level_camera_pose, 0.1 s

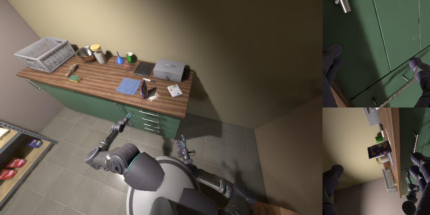R 112 635 193, -21 6 97, -20 97 -11, 68, tips 0 -40 96, 8 40 97, -8 39 97. L -253 778 423, 24 53 81, -47 80 -38, 68, tips 0 40 96, 8 -40 97, -8 -40 97. Camera 1504, 0 84 55, 100 0 0
R528659298479506597480597489068t500500500i500500500m500500500 L437694356524553581453580462068t500500500i500500500m500500500

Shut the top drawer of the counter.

done
